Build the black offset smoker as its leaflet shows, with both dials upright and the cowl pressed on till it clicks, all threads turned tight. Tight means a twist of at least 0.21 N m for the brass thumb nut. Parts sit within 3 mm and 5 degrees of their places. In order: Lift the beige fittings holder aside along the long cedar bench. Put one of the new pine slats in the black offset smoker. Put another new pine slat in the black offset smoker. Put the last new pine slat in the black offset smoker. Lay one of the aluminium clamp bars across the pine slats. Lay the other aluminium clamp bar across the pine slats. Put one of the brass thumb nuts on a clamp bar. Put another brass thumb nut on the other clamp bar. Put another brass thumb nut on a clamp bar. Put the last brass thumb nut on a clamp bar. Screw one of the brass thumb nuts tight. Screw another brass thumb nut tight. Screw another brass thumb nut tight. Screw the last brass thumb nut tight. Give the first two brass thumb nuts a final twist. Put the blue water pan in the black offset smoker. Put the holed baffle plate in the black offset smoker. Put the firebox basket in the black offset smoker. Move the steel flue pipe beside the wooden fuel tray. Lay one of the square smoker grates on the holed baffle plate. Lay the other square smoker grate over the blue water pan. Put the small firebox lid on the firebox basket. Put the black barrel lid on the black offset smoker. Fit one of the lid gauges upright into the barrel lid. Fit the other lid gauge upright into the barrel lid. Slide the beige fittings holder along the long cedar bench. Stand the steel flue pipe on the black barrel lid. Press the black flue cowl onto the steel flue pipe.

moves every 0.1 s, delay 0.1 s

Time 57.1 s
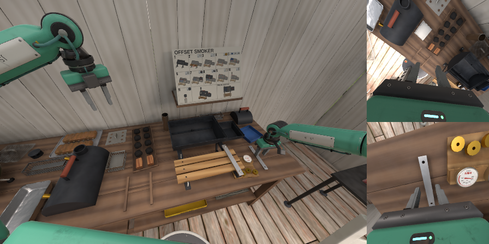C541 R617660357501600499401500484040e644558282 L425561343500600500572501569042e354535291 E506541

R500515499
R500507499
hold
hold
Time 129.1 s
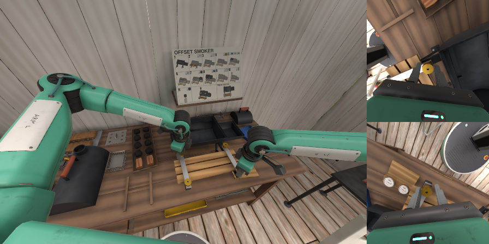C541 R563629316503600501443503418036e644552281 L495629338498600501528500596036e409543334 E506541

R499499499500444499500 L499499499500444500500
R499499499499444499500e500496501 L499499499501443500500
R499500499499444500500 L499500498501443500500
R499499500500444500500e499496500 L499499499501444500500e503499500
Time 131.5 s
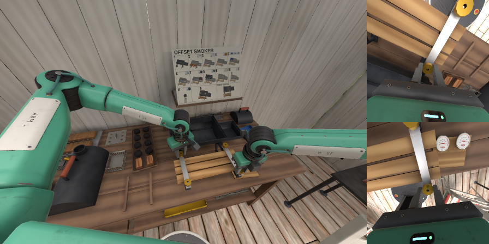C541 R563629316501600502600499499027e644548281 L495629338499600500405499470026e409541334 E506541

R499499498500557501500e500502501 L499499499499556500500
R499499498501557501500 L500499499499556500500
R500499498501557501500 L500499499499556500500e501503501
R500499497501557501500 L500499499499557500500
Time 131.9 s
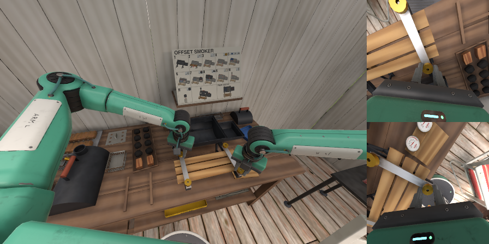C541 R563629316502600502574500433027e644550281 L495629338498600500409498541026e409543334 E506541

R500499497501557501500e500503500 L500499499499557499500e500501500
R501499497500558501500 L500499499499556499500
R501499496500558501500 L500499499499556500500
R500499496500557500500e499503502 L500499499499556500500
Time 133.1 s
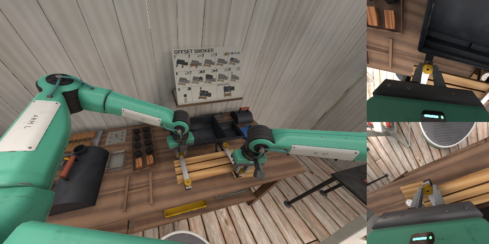C541 R563629316503600501401503511026e644553281 L495629338500600502598500521026e408544333 E506541

R498499494500557501500e501504499 L500499497499556500500
R498499494500557502500e502504497 L500498497499556501500
R498498495500557502500 L500498497499557501500
R498498495500557502500 L500498498499557500500
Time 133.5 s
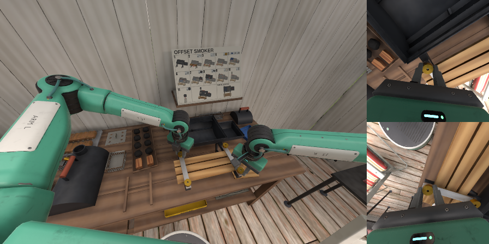C541 R563629316502600501450500587026e645556279 L495630338500600501575501433026e407545333 E506541

R498498495500553501500 L500498498499552500500
R498498495500534501500e499501500 L499498498499533500500
hold
hold
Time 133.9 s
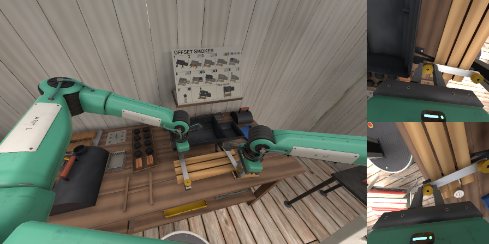C541 R563629316501600501507499600026e645557279 L495629338500600500525500403026e407546333 E506541

R498498495499501500500
hold
hold
hold
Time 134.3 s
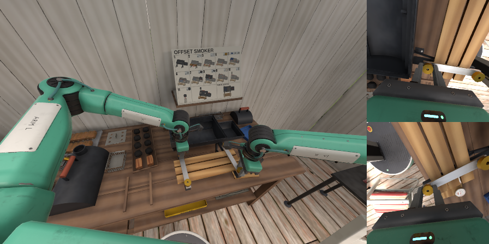C541 R563629316501600501510499600026e645556279 L495629338500600500523500403026e407546334 E506541

hold
L499498497
L499497497
hold
hold
R499499498500500500500
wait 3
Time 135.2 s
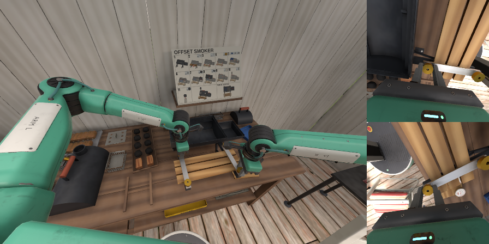C541 R563629316501600501509499600026e645556279 L495629338500600500523500403026e407546334 E506541

R499499499
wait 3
R499499498500500500510 L499497497499501500510
R498499497 L499498497
R498499496
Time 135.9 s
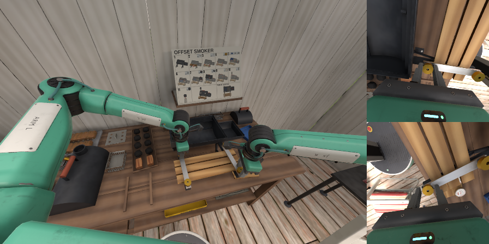C541 R563629316501600501509499600036e645556279 L495629338500600500523500403026e407546334 E506541

hold
R499499498
hold
R499499499499495500500 L499500500500494500500
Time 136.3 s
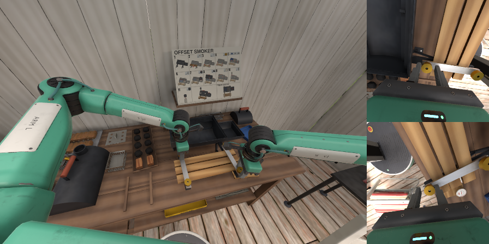C541 R563629316501600501509499600036e646556280 L495629338500600500522500403036e407546334 E506541

R499499499499474500500 L499500500500474500500
R499499499500454500500 L500499499500455500500
R499499499501446500500e499496502 L500499499501446500500e500498500
R500499499501444500500 L499499499501444500500
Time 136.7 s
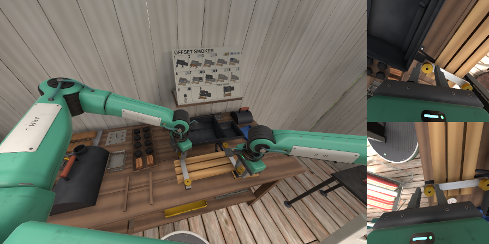C541 R563629316501600500464500593036e645557280 L495629338500600500563500423036e407547334 E506541

R500499499500444500500 L499499499500443500500
R499499499500444499500e499496503 L499499499500443500500e499499500
R499499500501443499500 L499499499500444500500
R499499499500443500500 L499499499500444500500
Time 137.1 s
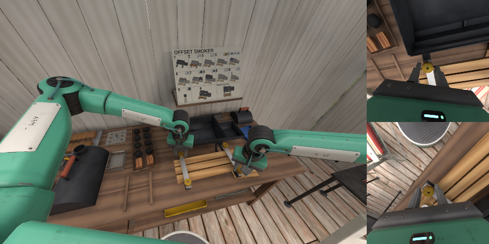C541 R563629316501600500407501536036e645555280 L495629338500600500600500496036e407546334 E506541

R499499499500444500500e499496502 L499500499500444500500e501500500
R500499500500444500500 L500499499501444500500
R499499499501444500500 L500499499501444500500
R499499499501444500500e499497501 L499499499500443500500e500499500
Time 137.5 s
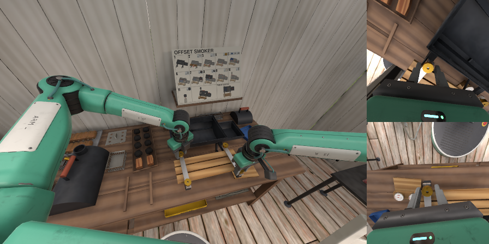C541 R563629316501600500411501455036e645553281 L495629338500600501571500571036e408545334 E506541

R499499499500444499500 L499500499500443500500
R500499499500444499500 L499499499501444500500
R500499499500444500500e498496501 L499499499501444500500
R499499499500443500500 L499499499500444499500
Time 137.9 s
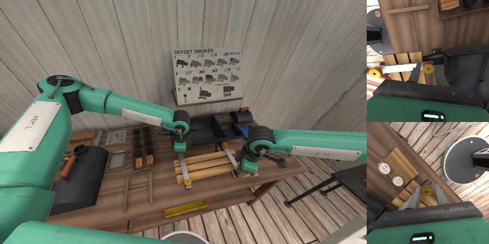C541 R563629316501600501483501401036e645552280 L495629338499600501484499599036e408545334 E506541

R498499499500443500500 L499499499500444499500e502499500
R499499499500444500500 L499500499500444500500
R500499500501444500500e498495501 L500499499500444500500
R500499499501444500500 L500499499500444500500
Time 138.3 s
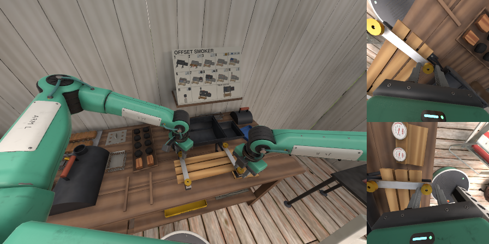C541 R563629316501600501554501416036e645551281 L495629338499600500422499563036e408544334 E506541

R499499499500444499500 L499499499500443500500e502497500
R499499499500444499500 L499499499500443500500
R499499499500444500500 L499499499500444500500
R499499499500444500500e498497502 L499499499500444501500
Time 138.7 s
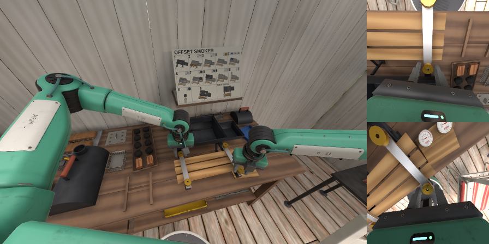C541 R563629316500600501599500483036e644549281 L495629338500600500401500484036e408543334 E506541

R499499499500443499500 L499499499500444501500
R499499499501449499500 L500499499501449500500
R500499499500469500500 L499500499501469500500
R500499499500489500500 L499499499500489500500
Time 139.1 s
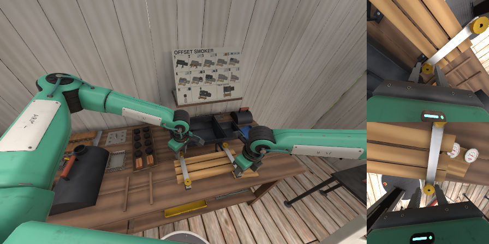C541 R563629316500600501583499556036e644549281 L495629338499600500439500421036e408543334 E506541

hold
R499499499500500500464 L500499499500500500464
R499499499
L499500499
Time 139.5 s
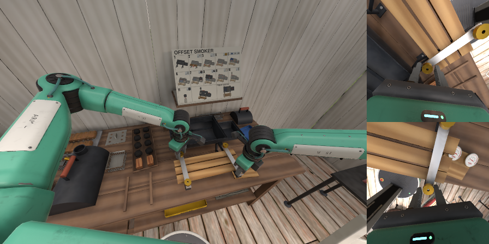C541 R563629316500600501581499559028e644549281 L495629338499600500443500418027e408543334 E506541

hold
R497499497500506500500e497497503 L498500499500506500500
R497499497500526500500 L498500499500526500500e500498500
R497499498500546500500 L498500499500546500500
